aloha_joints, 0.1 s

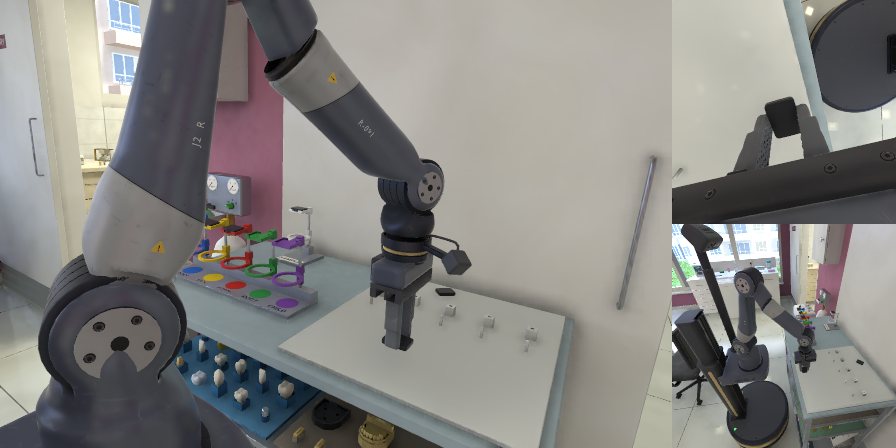R joints 26 23 106 0 51 -116, 382 -157 89, 0 -1 -100, -100 0 0, 29. Torso joints 492. Base. Camera -121 -366 383, 81 53 -24, 55 -83 4
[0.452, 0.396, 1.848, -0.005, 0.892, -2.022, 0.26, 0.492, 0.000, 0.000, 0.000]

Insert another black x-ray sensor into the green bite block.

[0.336, 0.320, 1.841, 0.003, 0.966, -1.915, 0.00, 0.492, 0.000, 0.000, 0.000]
